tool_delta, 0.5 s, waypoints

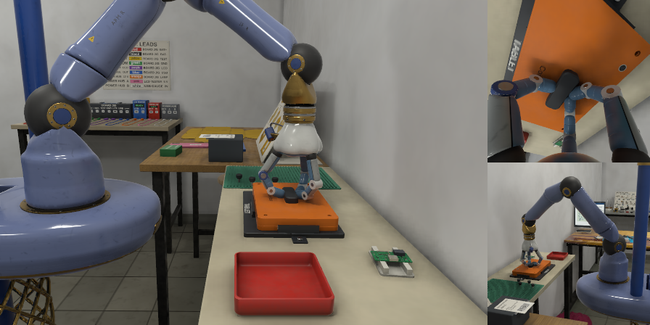R 105 217 663, 1 100 0, 100 -1 3, 15, tips 0 -29 132, 5 6 132, -7 7 131. Base. Camera 1047, 0 22 98, 100 -1 0

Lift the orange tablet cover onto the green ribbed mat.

R501499500500500468496t500517490i481483478m519488481 B500500500
